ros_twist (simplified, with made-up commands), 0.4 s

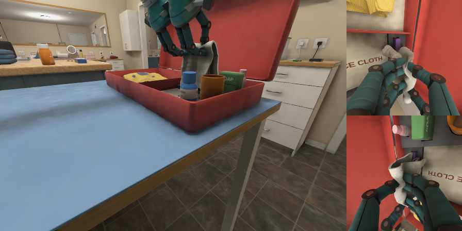R 624 -78 141, 45 -45 -77, -46 63 -63, 3, tips 0 -16 145, 12 4 145, -12 4 146. L 677 -31 138, 31 -53 -78, 51 -60 61, 0, tips 0 14 145, 12 -5 145, -12 -3 145. Base. Head 0 24. Camera 186 0 130, 91 0 -41, 0 -100 0

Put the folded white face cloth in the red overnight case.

right_twist: {linear: {x: 0.004, y: -0.006, z: -0.015}, angular: {x: -0.04, y: -0.03, z: 0.00}}
right_gripper: {position: 0.000}
right_thumb: {thumb_x: 0.000, thumb_y: 0.000, thumb_z: 0.000}
right_index: {index_x: 0.000, index_y: 0.000, index_z: 0.000}
right_middle: {middle_x: 0.000, middle_y: 0.000, middle_z: 0.000}
left_twist: {linear: {x: 0.003, y: -0.006, z: -0.015}, angular: {x: -0.04, y: -0.03, z: 0.00}}
left_gripper: {position: 0.000}
left_thumb: {thumb_x: 0.000, thumb_y: 0.000, thumb_z: 0.000}
left_index: {index_x: 0.000, index_y: 0.000, index_z: 0.000}
left_middle: {middle_x: 0.000, middle_y: 0.000, middle_z: 0.000}
cmd_vel: {linear: {x: 0.000, y: 0.000}, angular: {z: 0.000}}
head: {pan: 0.00, tilt: 0.00}
